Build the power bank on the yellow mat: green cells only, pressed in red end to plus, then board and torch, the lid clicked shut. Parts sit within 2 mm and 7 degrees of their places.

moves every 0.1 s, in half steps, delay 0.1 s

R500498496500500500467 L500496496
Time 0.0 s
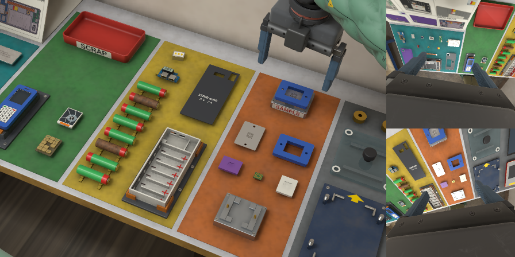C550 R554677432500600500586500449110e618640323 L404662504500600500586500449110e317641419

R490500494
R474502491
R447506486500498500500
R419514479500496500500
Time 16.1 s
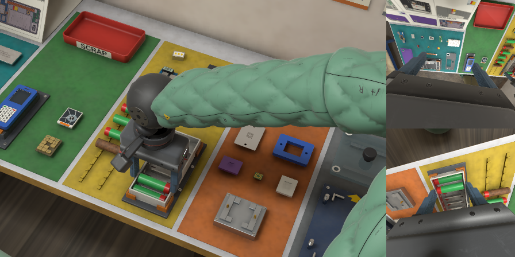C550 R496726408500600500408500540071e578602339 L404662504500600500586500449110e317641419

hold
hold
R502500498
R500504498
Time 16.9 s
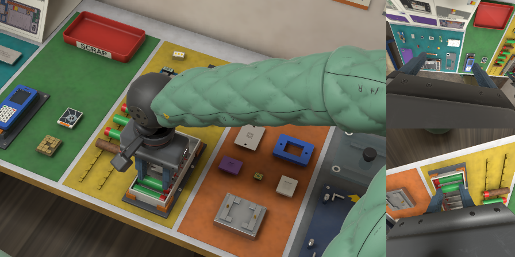C550 R495727408500600500408500540039e577602339 L404662504500600500586500449110e317641419

R502512498
R502514498
R500512498
hold
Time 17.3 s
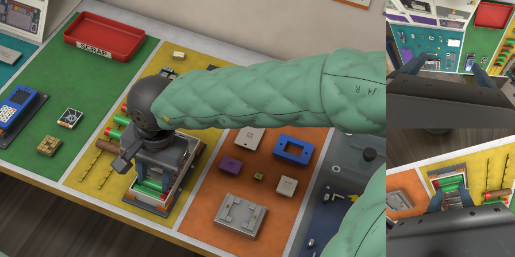C550 R495728408500600500408500540039e577602340 L404662504500600500586500449110e317641419

hold
R500490496
R498472502
R485462523
R468464549500500500538
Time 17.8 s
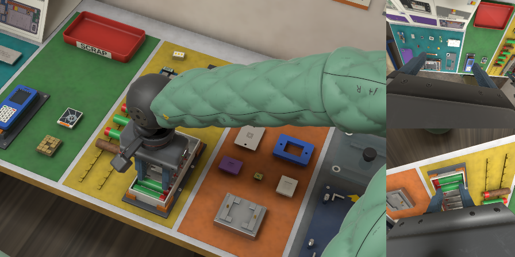C550 R495726408500600500408500540039e577602339 L404662505500600500586500449110e317641419

R453478572
R444490590
R442500592
R446502584e439534574
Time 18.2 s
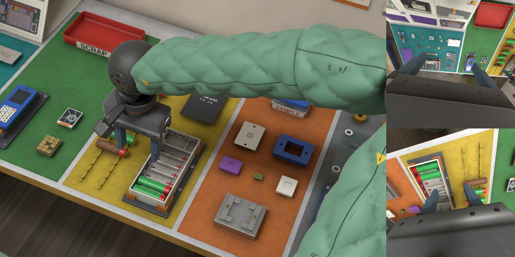C550 R486721423500600500408501540070e569605349 L404662504500600500586500449110e317641419

R459506562
R474508537
R489506516
hold
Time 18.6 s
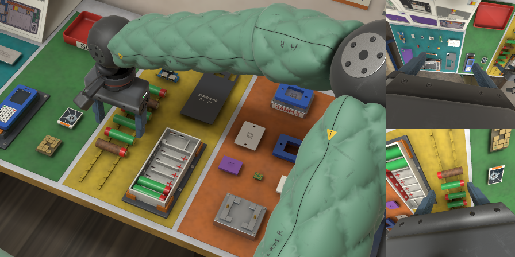C550 R477723438500600499408501540077e559609360 L404662505500600500586500449110e317640419

hold
hold
R502506498
R502514498
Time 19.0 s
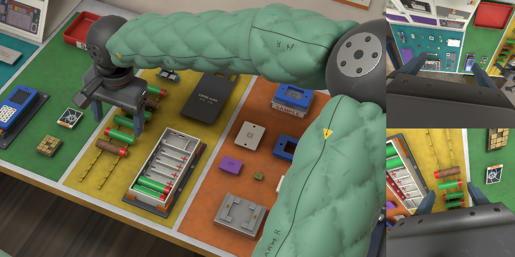C550 R477724438500600500408500540077e559610361 L404662504500600500586500449110e317640419

R502520498
R502522496
R502520496
R502516496502500500477
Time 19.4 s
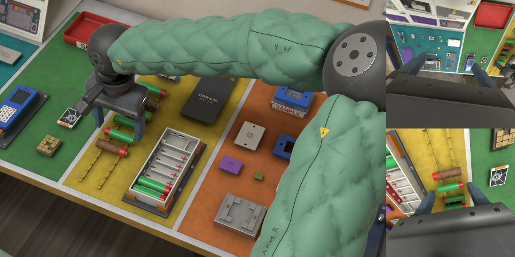C550 R477729438500600500408500540077e558612362 L404662504500600500586500449110e317640419

hold
R500500498500500500500
hold
R500494498
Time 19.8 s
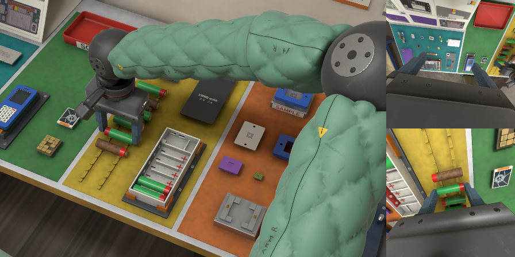C550 R477730438500600500408500540064e558612363 L404662504500600500586500449110e317640419

R500480498
R502464496500496500500
R506450490500476500500
R511448484500450500500
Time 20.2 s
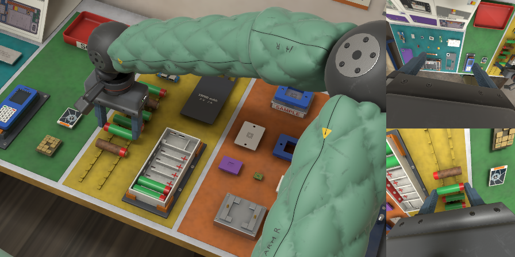C550 R477726438500600500407500537064e559611362 L404662504500600500586500449110e317640419

R515464479500426500500
R519486475500412502500e552546504
R521498475500404502500e554552506
R521498475500404500500e550554506
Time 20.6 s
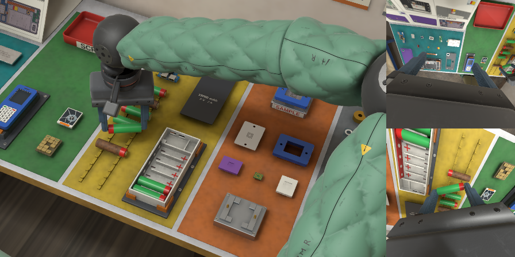C550 R481720434500600500402500480064e570615359 L404662504500600500586500449110e317640419

R519496473500404500500e548554506
R519496473500404500500e546554504
R519498473500402500500e544554504
R521498473500404500500e542554502
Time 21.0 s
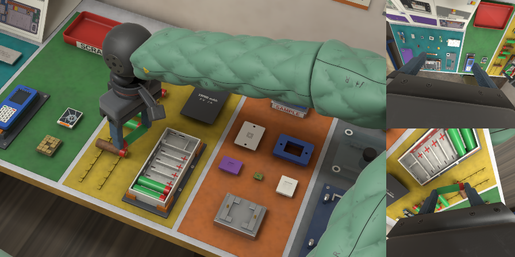C550 R485720429500600500440500420064e581625357 L404662504500600500586500449110e317641419

R519498473500404500500e540552502
R521498473500402500500e536550502
R521498473500402500500e534548499
R519498473500404500500e532548497
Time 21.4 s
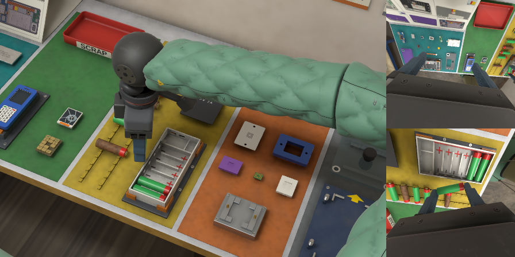C550 R489720423500600500508500400064e591634355 L404662504500600500586500449110e317641419

R519496475500406500500e530546497
R519496475500404500500e528544497
R523498473500404500500e528544495
R521500471500410500500e526542493
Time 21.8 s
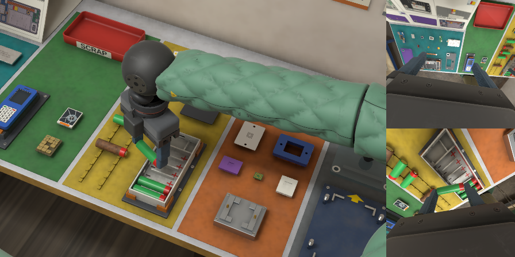C550 R493720419500600500571500429064e598642353 L404662504500600500586500449110e317641419

R523504471500440500500e522532491
R519508473500476500500
R513506483
hold
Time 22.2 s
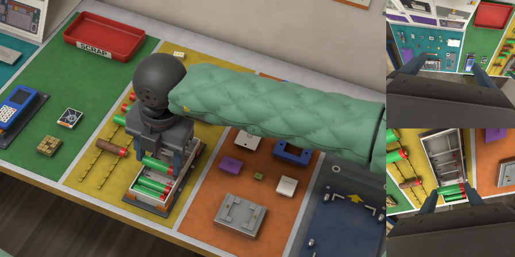C550 R498722413500600500591500460064e604647349 L404662504500600500586500449110e317641419

hold
hold
R500504496
R500512494500498500500
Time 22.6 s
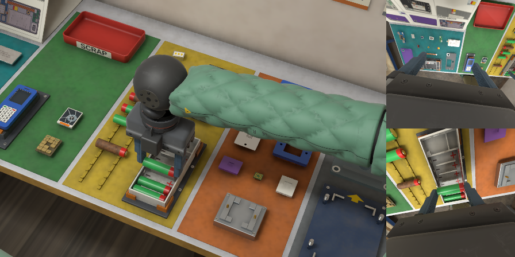C550 R498722413500600500591500459064e605648349 L404662504500600500586500449110e317641419

R500516496
R500514498
R500512498
R500510498500500500510
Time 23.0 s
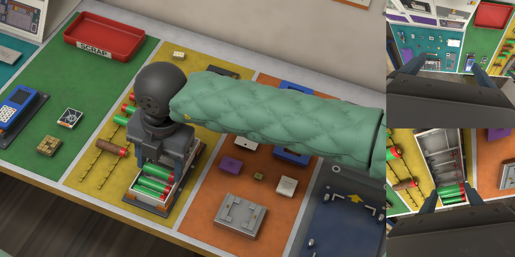C550 R498726413500600499592500460064e605650349 L404662504500600500586500449110e317641419

R500504498500500500507
hold
hold
hold
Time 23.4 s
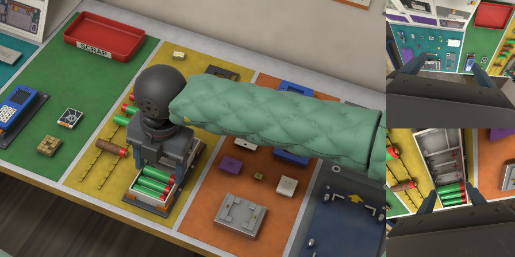C550 R498727413500600499592500460071e605651350 L404662504500600500586500449110e317641419

R502488496
R502480498502500500468
R500484498
R500492498
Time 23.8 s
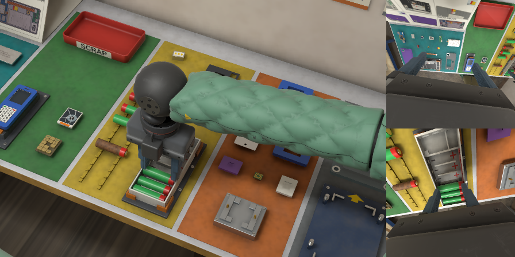C550 R498725413500600500592500460041e605650349 L404662504500600500586500449110e317641419

hold
hold
R500504496
R500510496
R500512498
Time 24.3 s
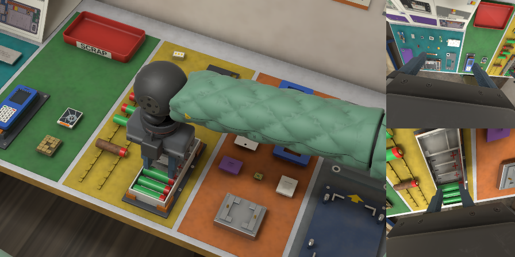C550 R498725413500600500592500460039e605650349 L404662504500600500586500449110e317641419

R500510498
R500510498
R500512496e494508510
R500514496
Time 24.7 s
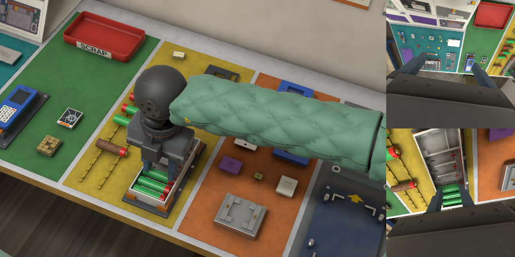C550 R498727413500600500592500460039e605651350 L404662504500600500586500449110e317641419

R500512498
hold
hold
hold
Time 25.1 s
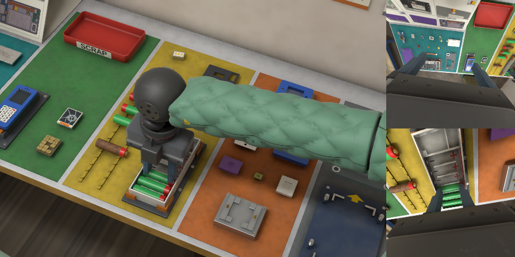C550 R498728413500600500592500460039e605651350 L404662504500600500586500449110e317641419

R500490498
R500472500
R491462518
R478464539500500500538
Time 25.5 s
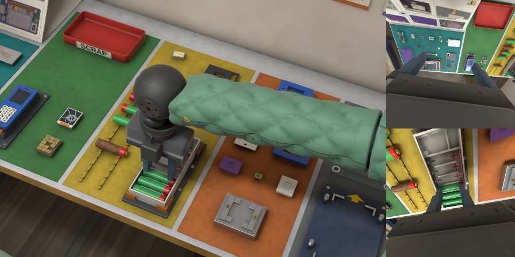C550 R498726413500600500592500460039e605650350 L404662505500600500586500449110e317641419

R467478561e452498550
R461492574e441504560
R459498580e437512563
R459498582e437516563
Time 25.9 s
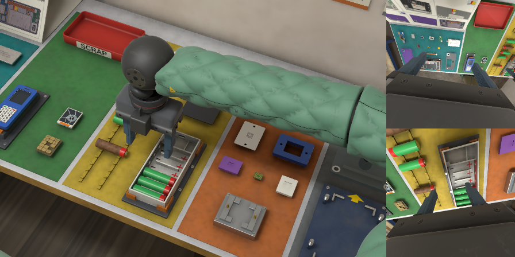C550 R491721426500600499592500460077e596648358 L404662504500600500586500449110e317641419

R461498578
R465502569502502500500
R474508549
R485510529
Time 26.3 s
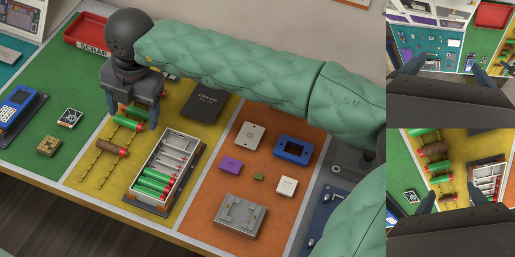C550 R483722443500600499592500460077e584650369 L404662504500600500586500449110e317641419

hold
hold
R500496496
hold
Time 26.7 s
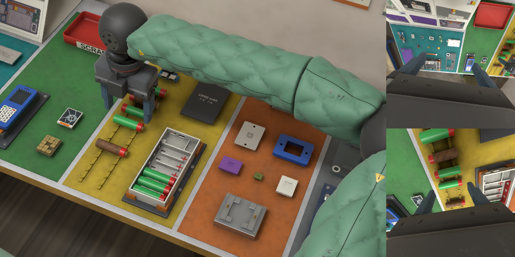C550 R481724447500600500591500459077e582652372 L404662504500600500586500449110e317640419

hold
hold
R500506498
R502514498
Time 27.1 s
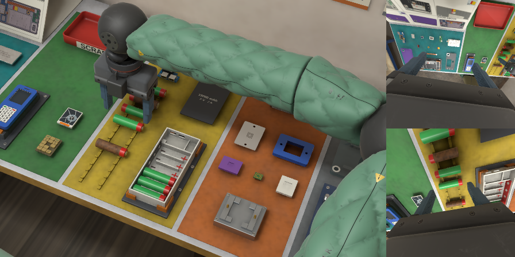C550 R481724447500600500591500460077e581652372 L404662504500600500586500449110e317641419

R502520498
R500522498
R500520496500498500500
R500514496
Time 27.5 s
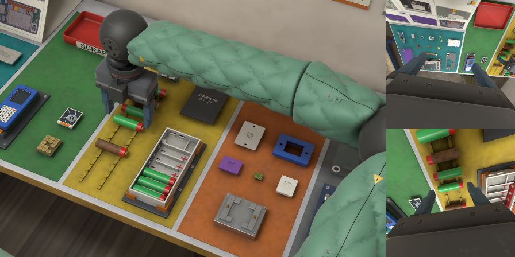C550 R481728447500600500591500459077e582654373 L404662504500600500586500449110e317640419

R500506498
R500500498
hold
R502498496500500500477
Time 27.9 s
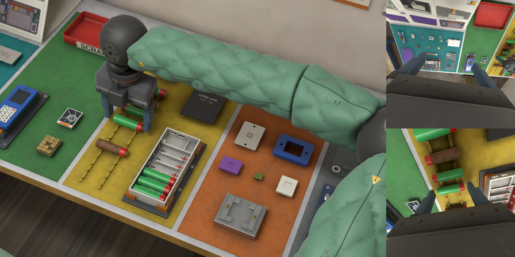C550 R481731447500600500592500460077e582656373 L404662504500600500586500449110e317641419

hold
hold
R500496498
R500494498
R500480498e490492504
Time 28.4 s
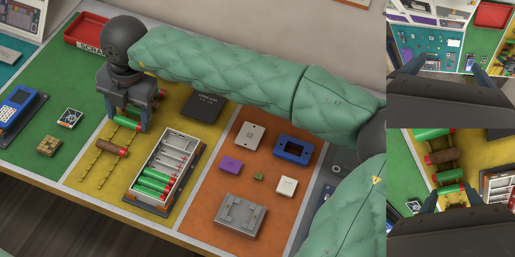C550 R481731447500600499592500460064e582656373 L404662504500600500586500449110e317641419

R502462494e494484498
R517448473
R534446447
R549462426
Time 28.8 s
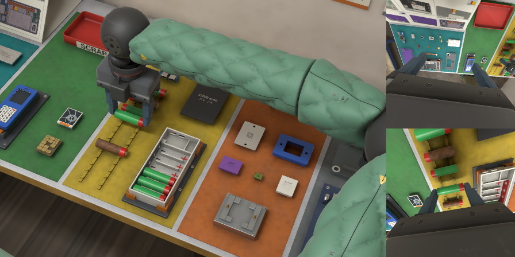C550 R483723444500600500592500460064e583652370 L404662505500600500586500449110e317641419

R558486410
R560498408e564500443
R558500414e558498442
R543504432
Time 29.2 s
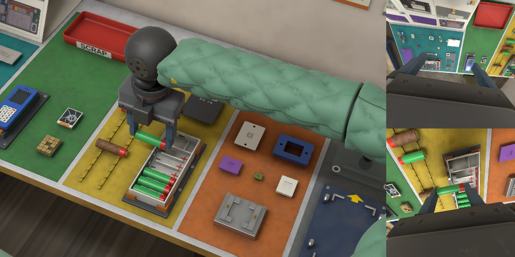C550 R495720426500600500592500460064e597649357 L404662504500600500586500449110e317641419

R526510457
R513508479
hold
hold
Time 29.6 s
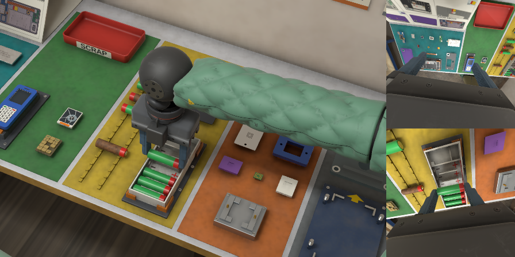C550 R500722418500600499592500460064e604649350 L404662504500600500586500449110e317641419

hold
R500504496
R500512496502500500500
R500516498
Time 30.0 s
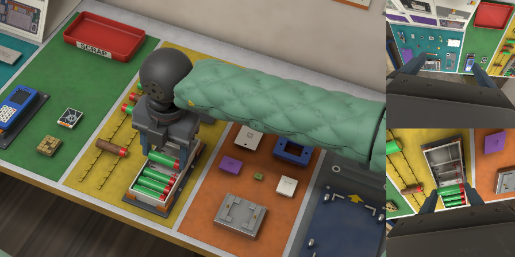C550 R500723418500600499592500460064e605649350 L404662504500600500586500449110e317641419

R500512498
R500510498
R500510496500500500510
R500506496500500500507
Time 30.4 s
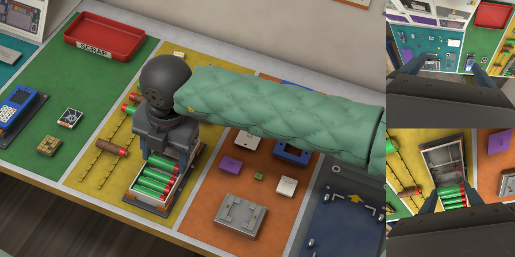C550 R500726418500600500592500460064e605651350 L404662504500600500586500449110e317641419

hold
hold
R500496498
R502488498
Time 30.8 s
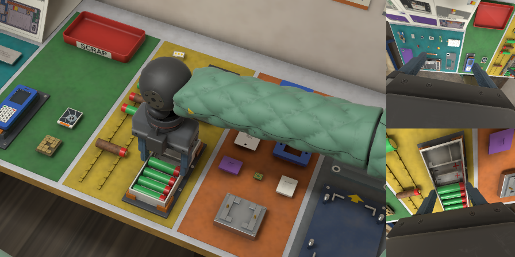C550 R500727418500600500592500460071e605652351 L404662504500600500586500449110e317641419

R502480498500500500468
R502484496
hold
R500496498
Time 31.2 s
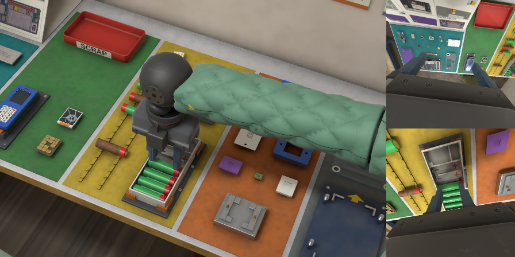C550 R500725418500600500592500460039e605651350 L404662504500600500586500449110e317641419

hold
R500504498
R500510498e498508508
R500512496e496510510
R500510496e498510508
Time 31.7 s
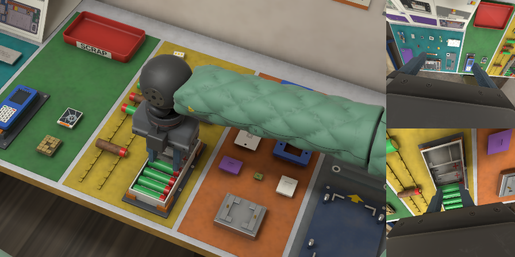C550 R500726418500600500592500460039e605651350 L404662504500600500586500449110e317641419

R502510496
R502514498
R502516498
R502516498
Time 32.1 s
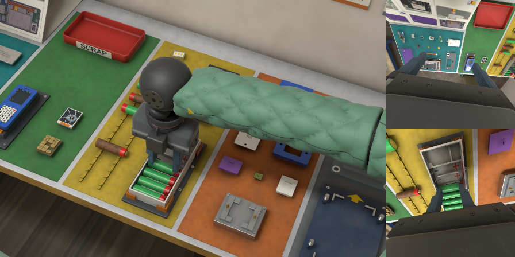C550 R500728418500600500592500460039e605651350 L404662504500600500586500449110e317641419

hold
hold
R500490496
R500472500
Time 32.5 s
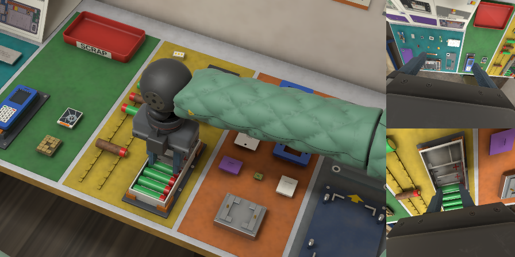C550 R500728418500600500592500460039e605652351 L404662504500600500586500449110e317641419

R491462520
R480464543500500500538
R469478567e452496550
R463490583
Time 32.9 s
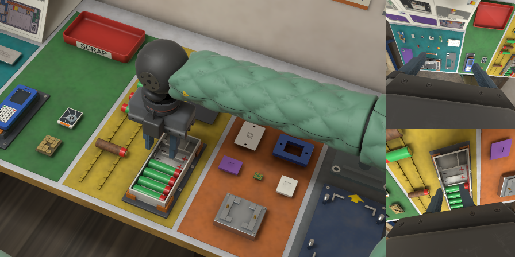C550 R497722425500600500592500460040e602650353 L404662504500600500586500449110e317641419

R460496586
R460498586502502500500
R463500583
R467502575
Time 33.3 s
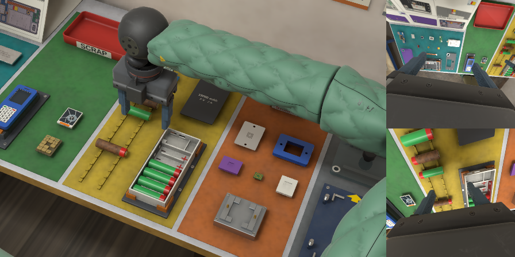C550 R489721444500600499591500460077e590651365 L404662505500600500586500449110e317641419

R476506555e452516540
R487510533
R496506512
hold
